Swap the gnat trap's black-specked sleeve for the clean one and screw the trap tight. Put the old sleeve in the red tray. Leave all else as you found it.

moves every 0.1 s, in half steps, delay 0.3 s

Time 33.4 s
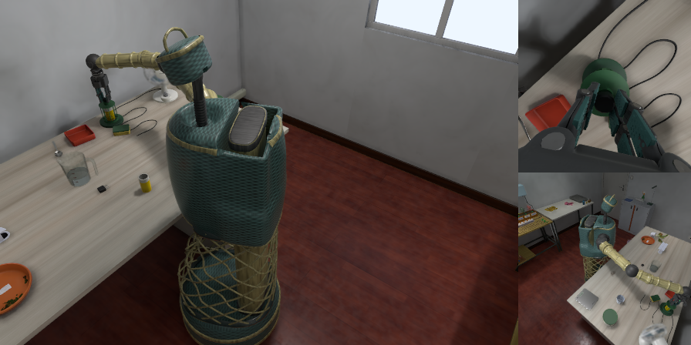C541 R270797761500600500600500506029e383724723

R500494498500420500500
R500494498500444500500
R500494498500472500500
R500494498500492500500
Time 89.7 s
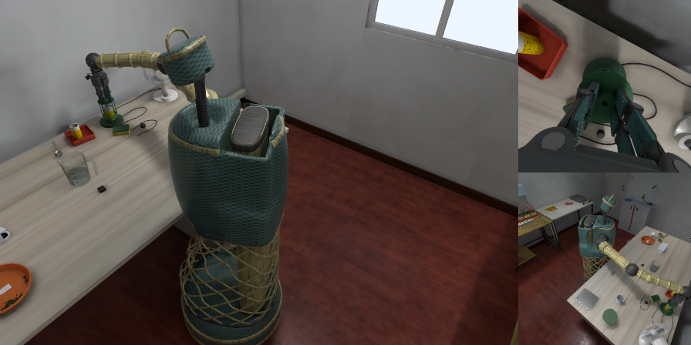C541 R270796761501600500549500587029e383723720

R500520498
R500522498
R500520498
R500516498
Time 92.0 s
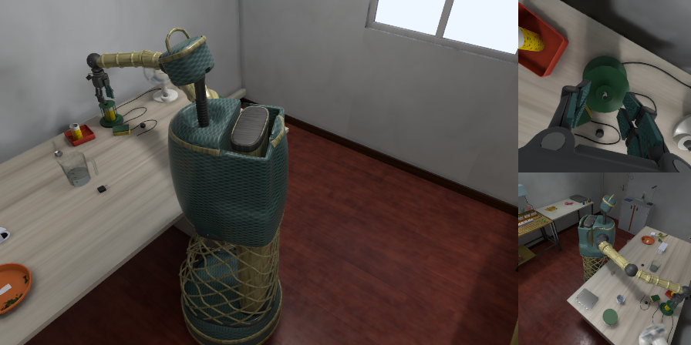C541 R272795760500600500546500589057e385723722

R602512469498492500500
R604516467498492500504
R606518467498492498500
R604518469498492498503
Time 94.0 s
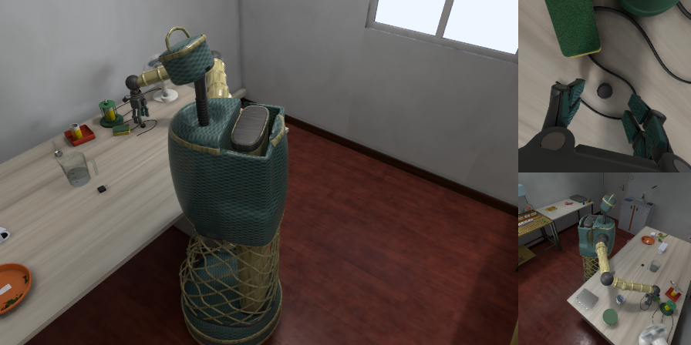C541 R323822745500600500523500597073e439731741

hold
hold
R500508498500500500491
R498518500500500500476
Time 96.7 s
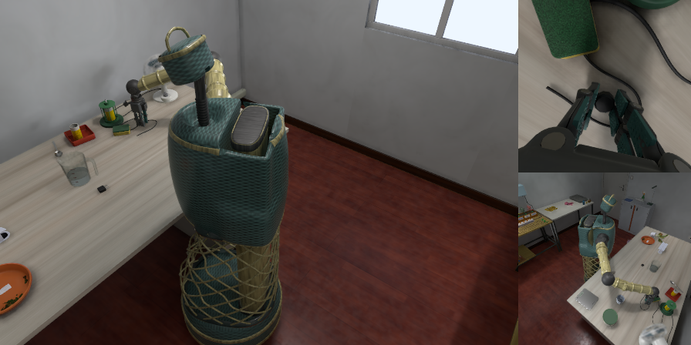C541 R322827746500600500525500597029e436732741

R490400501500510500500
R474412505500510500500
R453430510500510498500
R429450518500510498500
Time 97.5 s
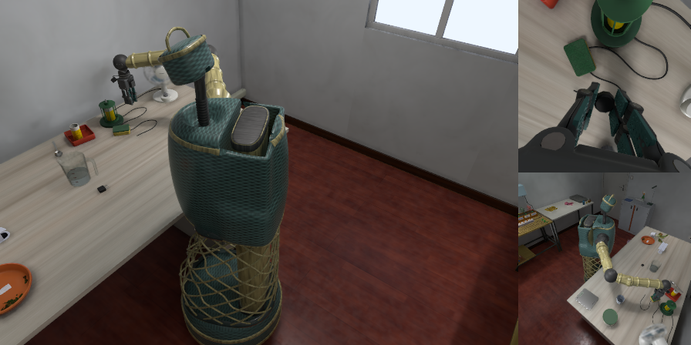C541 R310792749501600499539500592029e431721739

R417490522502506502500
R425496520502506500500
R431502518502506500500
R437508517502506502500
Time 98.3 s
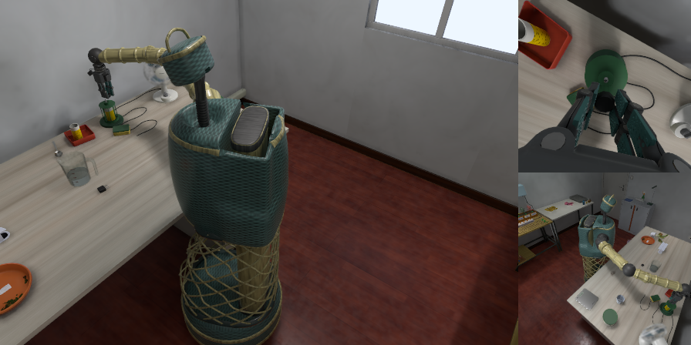C541 R275789760501600499548501588029e391719725

R496506500
hold
hold
hold
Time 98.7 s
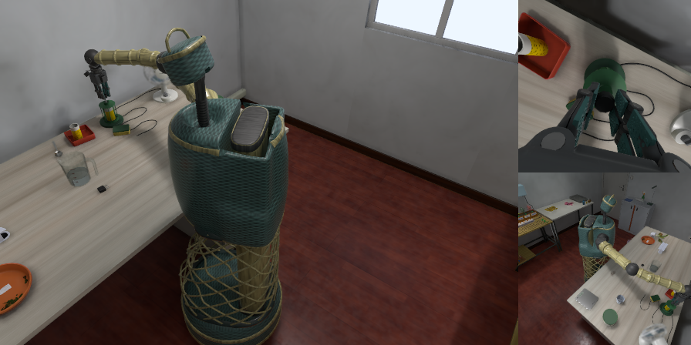C541 R270792761501600500549500587029e382722720

R500504498
R500508498
R500512498
R500512498
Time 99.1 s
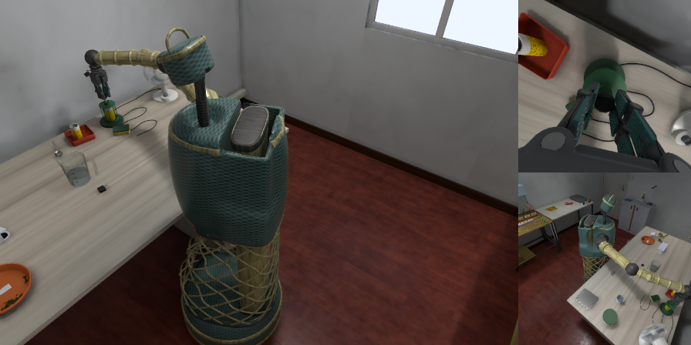C541 R270792761500600500549500587029e382722720

R502510498
R500510498
R500506498
hold
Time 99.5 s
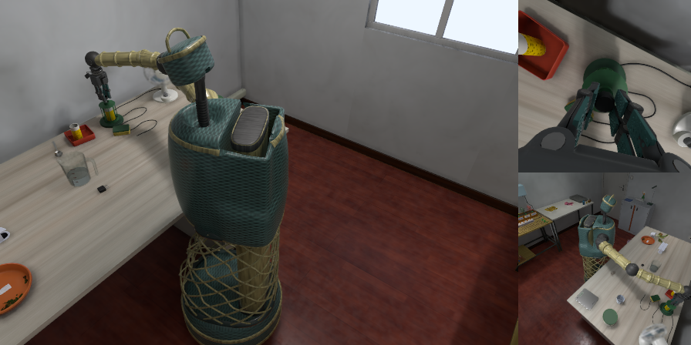C541 R270794761501600500549500587029e382723720

hold
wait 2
R500506498
R500514498500508500500
R500510498500544500500
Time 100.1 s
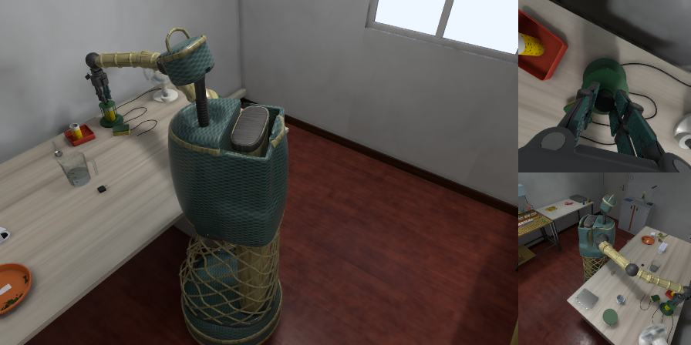C541 R270796761500600500549500587029e382724720

R500506500500582500500
R500506500500598500500
R500506500500602500500e498490496
R500506500500604500500
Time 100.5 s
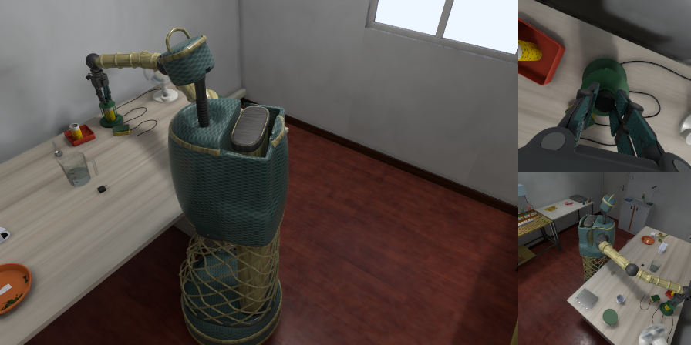C541 R270797761501600500568500574029e382724720

R500506500500604500500
R500506500500604500500
R500506500500604500500
R500506500502604500500
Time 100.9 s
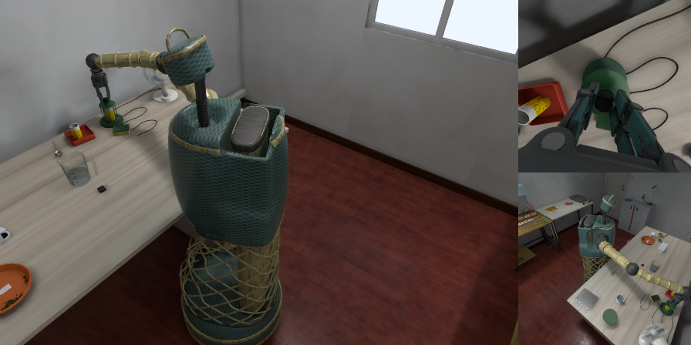C541 R270797761501600500599499515029e381722719

R500506500502602500500
R500506500502602500500
R500506500502604500500
R500506500502604500500e496484494
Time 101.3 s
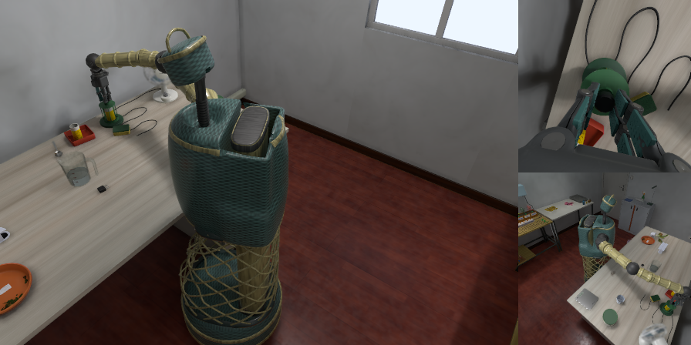C541 R270797761501600500581499441029e381721719

R500506500502604500500
R500506500502604500500
R500506500502604500500
R500506500500604500500
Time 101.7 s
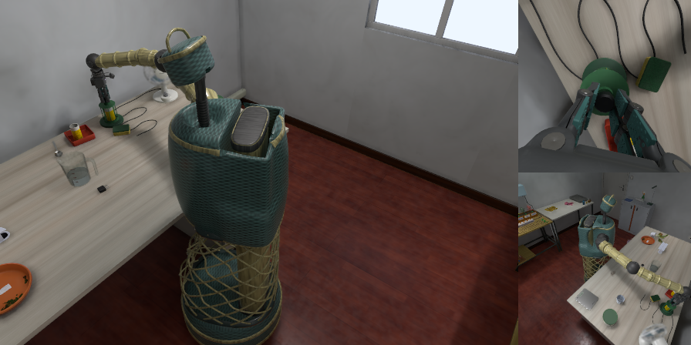C541 R270797761500600500516499401029e380718718

R500506500500604500500
R500506500502602498500
R500506500500602498500
R500506500500604500500
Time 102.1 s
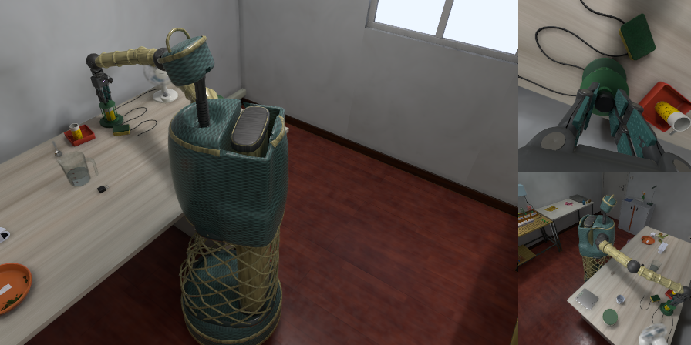C541 R270797761500600499441499419029e380716717

R500506500500604498500
R500506500500604498500
R500506500500604500500
R500506500500604500500
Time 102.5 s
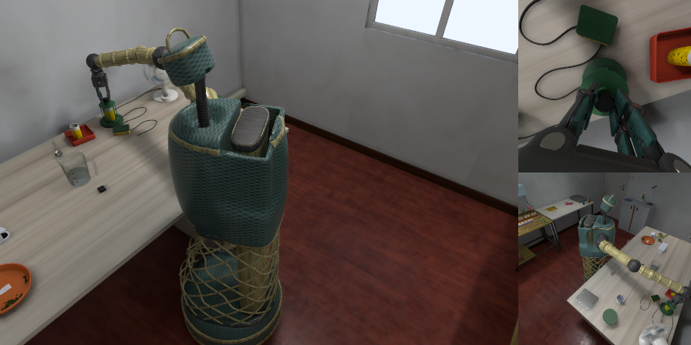C541 R270797761500600500401500483029e379714716

R500506500500604500500e487488489
R500506500500604500500
R500506500498604500500
R500506500498602500500
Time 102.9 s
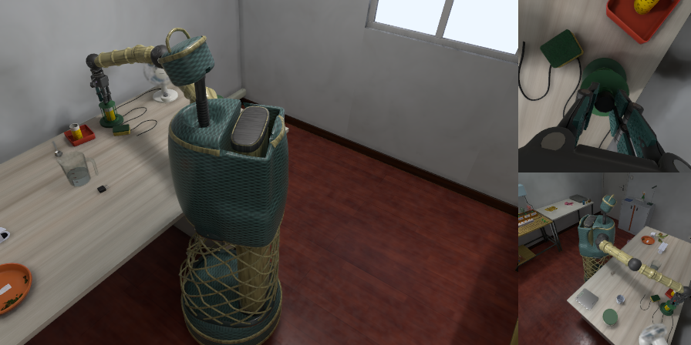C541 R270797761500600500418500558029e378712715

R500506500500590500500
R500506500500570500500
R500506500498544500500
R500506500500520500500
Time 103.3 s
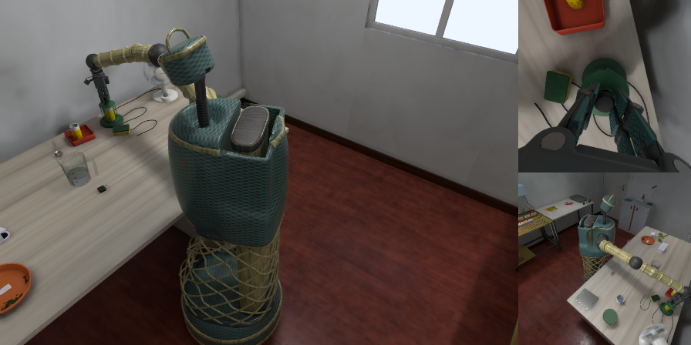C541 R270797761500600500482500598029e376709712

hold
hold
R500506500500500500520
hold
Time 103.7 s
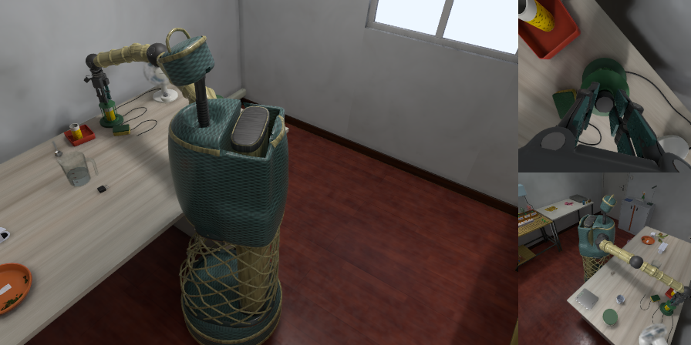C541 R270797761500600501518499598029e375708711

hold
hold
R502496496500490500500
R500498498500452500500
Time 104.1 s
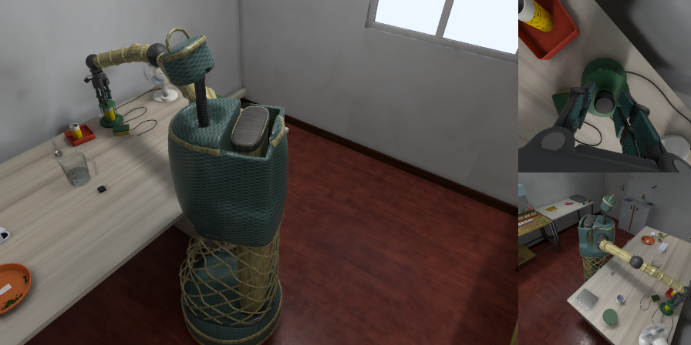C541 R270798761501600500518499598049e375708711

R500498500500414500500
R502498500500398500500
R500496498500396500500
R500496496500396500500
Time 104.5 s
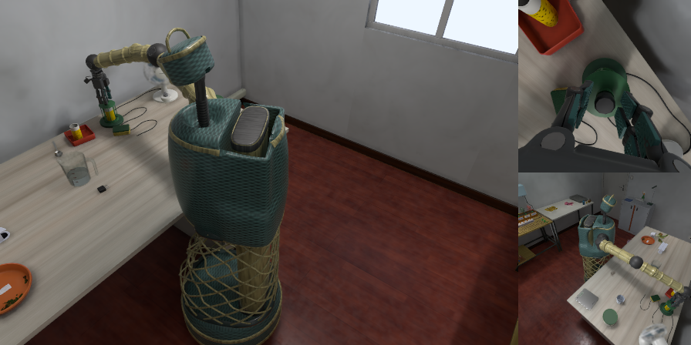C541 R270798761500600500502500600049e375709712

R500496498500396500500e504506506
R500496498500396500500
R500498498500396500500
R500500498500396500500
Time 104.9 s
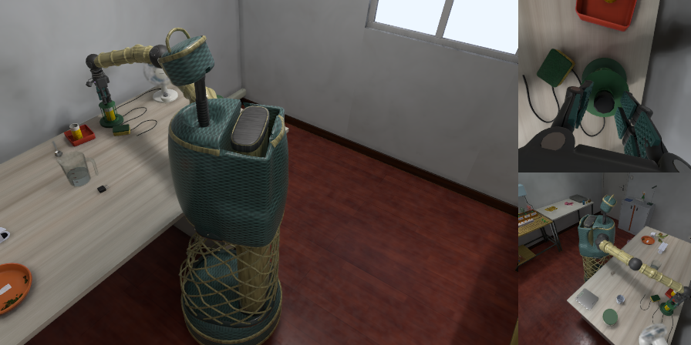C541 R270798761500600500431500572049e377711714

R500498498500396500500
R500498498500396500500
R500498498500396500500
R500498498500396500500
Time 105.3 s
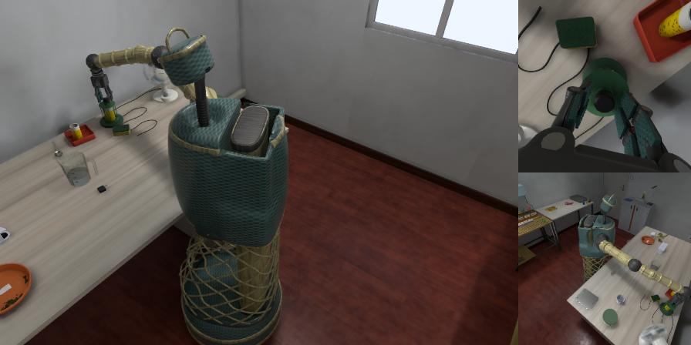C541 R270798761500600500400500501049e378713715

R500500498500396500500
R500500500500396500500
R500498498500396500500
R500498498500396500500
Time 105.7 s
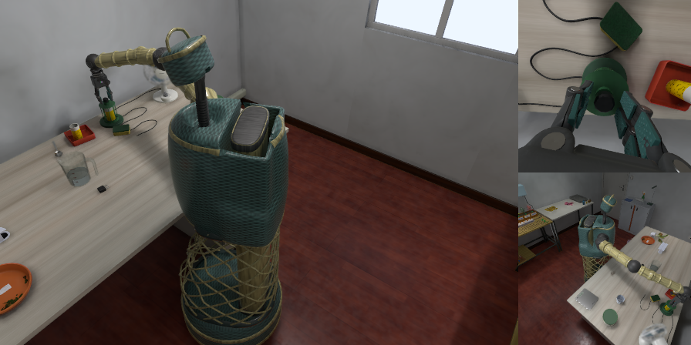C541 R270797761500600500429500429049e379716717

R502498498500396500500
R502498500500396500500
R500498498500396500500
R500498498500396500500
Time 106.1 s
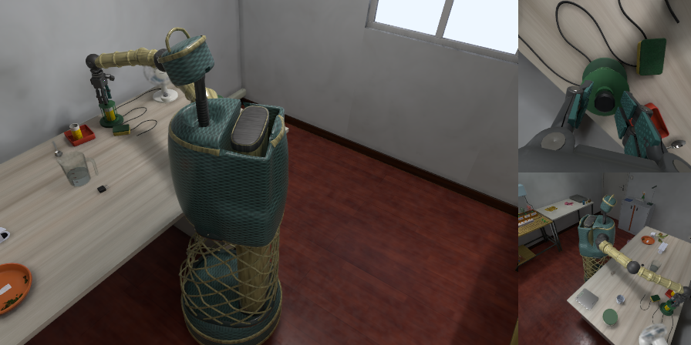C541 R270797761500600500501500400049e380718718

R500498498500398500500
R500500498500398500500
R500498498500400500500
R500498498500402500500
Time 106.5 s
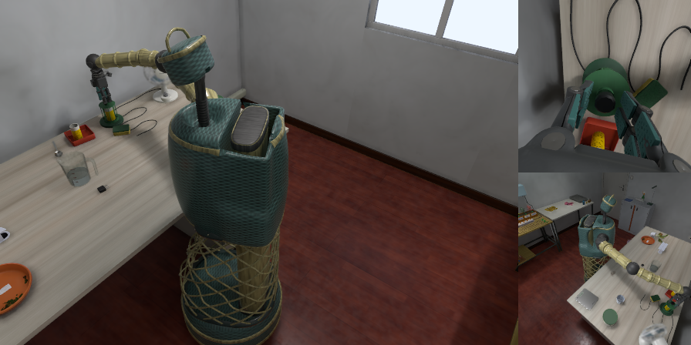C541 R270797761500600500572500431049e381720719

R500498498500404500500
R500498498500418500500
R500498498500440500500
R502500500502466500500
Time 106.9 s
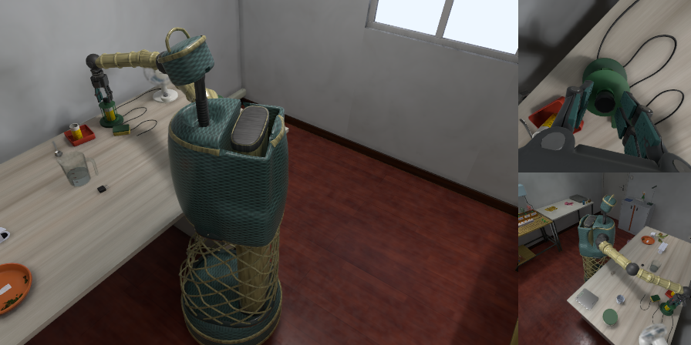C541 R270797761500600500600500500049e382722720

hold
R500498498
hold
R500498498500500500460
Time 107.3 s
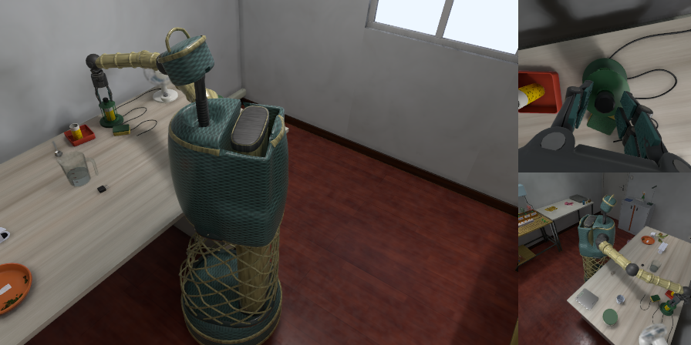C541 R270798761500600500589500545049e382723720

R500498498500500500460
R500498498500500500460
R500498498500500500465
R500498498500506500500
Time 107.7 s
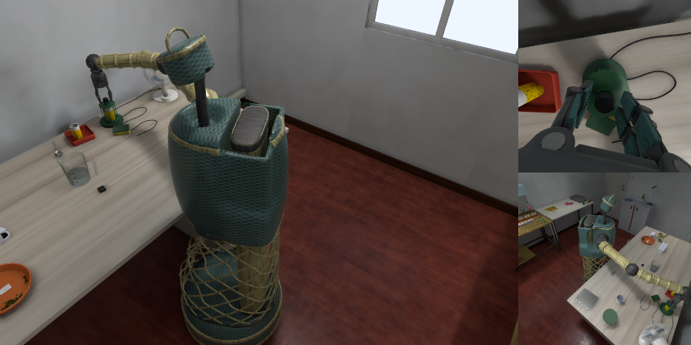C541 R270798761500600500589500546049e382723720

R500498498500540500500
R500498498500580500500
R500498500500600500500e494488494
R500498500500602500500
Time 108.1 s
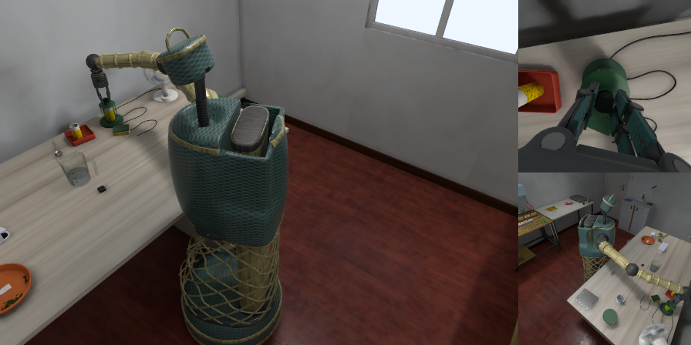C541 R270798761500600500590500544029e382723720

R500498500500602500500
R500498500500604500500
R500498500500604500500
R498498500500604500500
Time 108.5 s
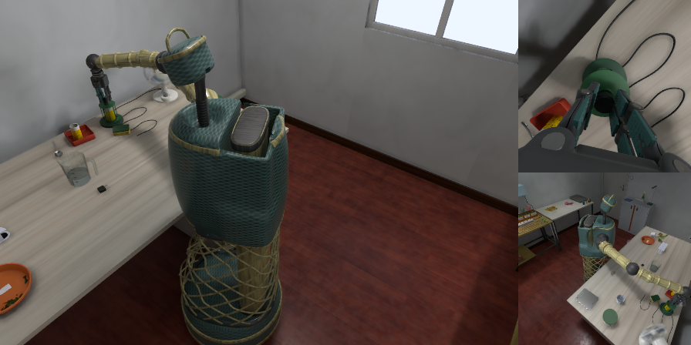C541 R270798761500600500598500478029e381721719

R498498502500604500500
R500498502500604500500
R500498502500604500500
R500498502500602500500
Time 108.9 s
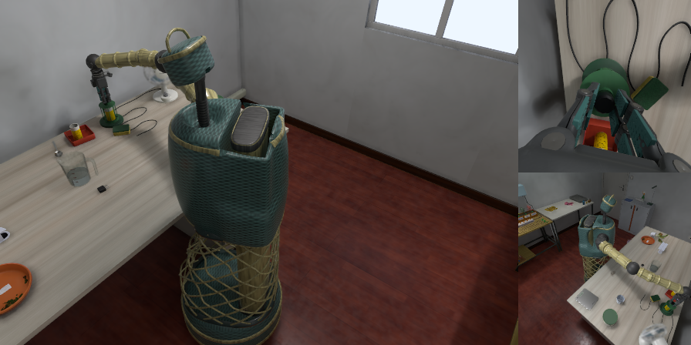C541 R270798761501600500553500415029e381720718

R500498502500602500500
R500498502500604500500e496484492
R502498502502604500500
R502498500502604500500
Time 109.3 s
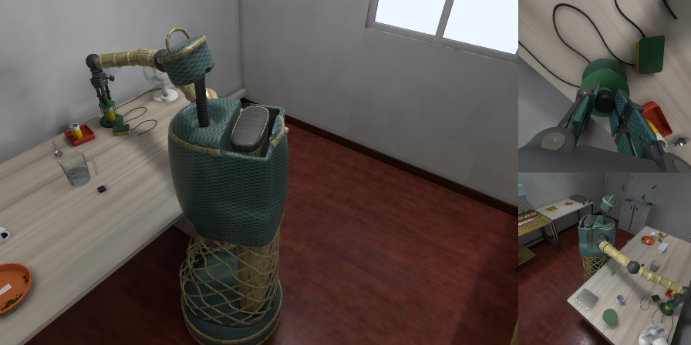C541 R270798761501600500468500405029e380718717

R502498500500604500500
R502498500500604500500
R502498500502604500500
R502498500500604500500
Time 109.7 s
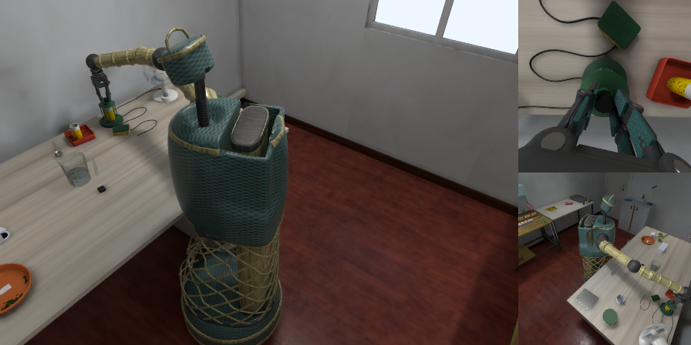C541 R270798761500600500410500457029e379715716

R502498502500602500500
R502498500500602500500
R502498500500604500500
R502498500500604500500
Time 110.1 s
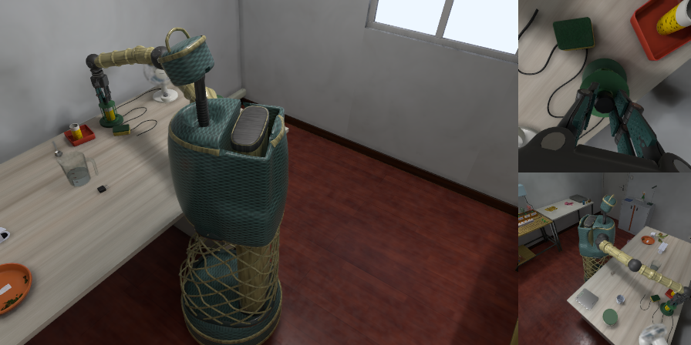C541 R270798761500600500403500524029e378713715

R504498500500604500500
R504498500500600500500e491484489
R504498500500584500500
R502498498500562498500
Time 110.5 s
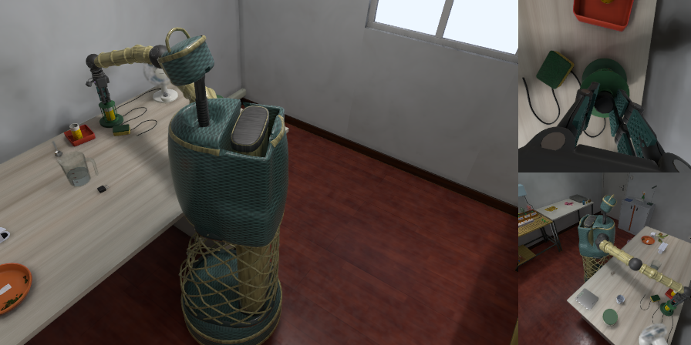C541 R270798761500600500449500586029e377711714

R502498498500534498500
hold
hold
R504498500500500500520
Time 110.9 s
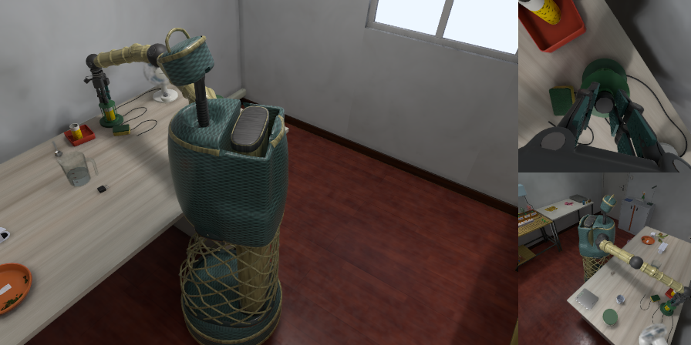C541 R270798762500600500510500600029e375708711

hold
hold
hold
R498498498500494498500
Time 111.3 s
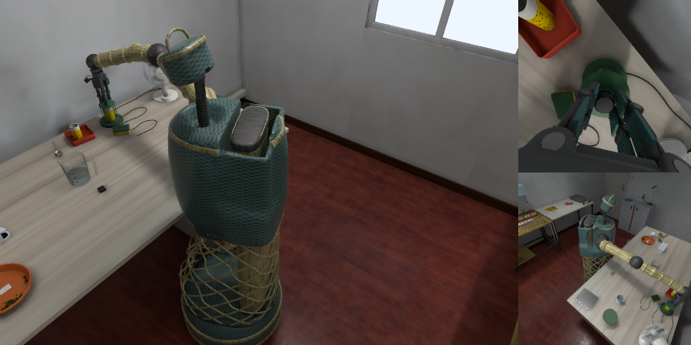C541 R270798762500600500515500599031e375708711

R500498498500460500500
R500498498500422500500
R502498498500402500500
R500498498500398500500
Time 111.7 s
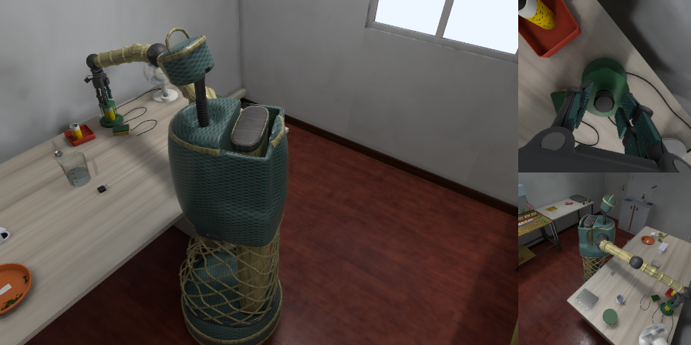C541 R270798762500600500513500599049e375708711

R498498498500398500500
R500498498500400500500
R500498500500400500500
R500498500500398500500
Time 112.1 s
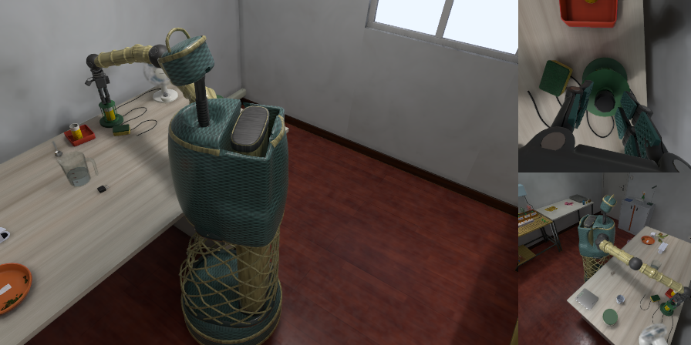C541 R270798762500600500448500585049e376711713

R500498498500398500500
R500498498500400500500
R500498498500400502500
R500500498500398502500
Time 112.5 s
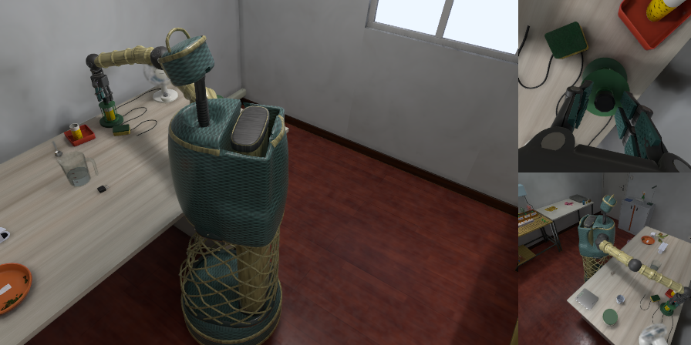C541 R270798762501600500403501525049e377714715

R500500500500398500500
R500498498500398500500
R500496498500398500500e502504502
R500498498500400500500
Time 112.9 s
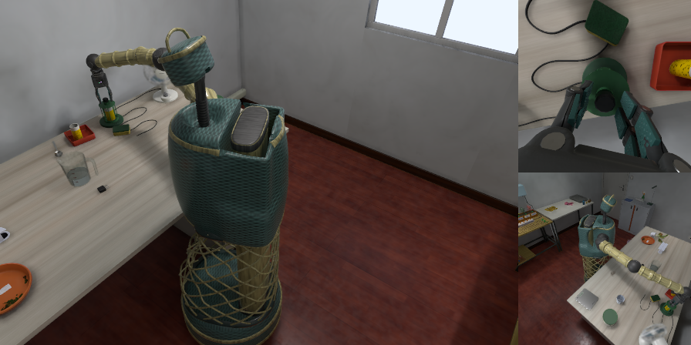C541 R270798762500600500413500450049e379716717

R500498498500400500500
R500500498500398500500
R500498498500398500500
R500498500500400500500
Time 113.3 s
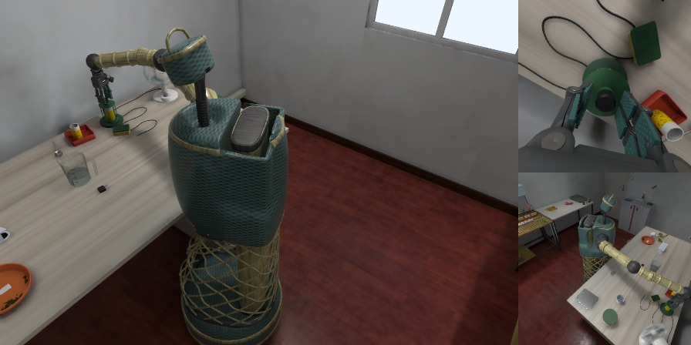C541 R270798762500600500473500404049e379718717

R500498498500400500500
R502498498500398500500
R502498498500398500500
R500498498500398500500
